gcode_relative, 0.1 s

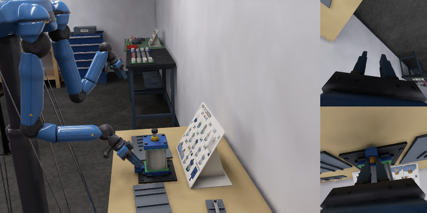R 463 -172 55, 64 2 -77, -2 100 0, 18. L 382 467 334, 39 34 -86, -64 77 0, 37. Base. Camera 505 -1656 843, 5 95 -32, 100 -6 -3

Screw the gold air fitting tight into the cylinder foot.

T1 G91 G1 X0.0 Y0.0 Z0.0 A0.0 B0.0 C0.0 S11.4
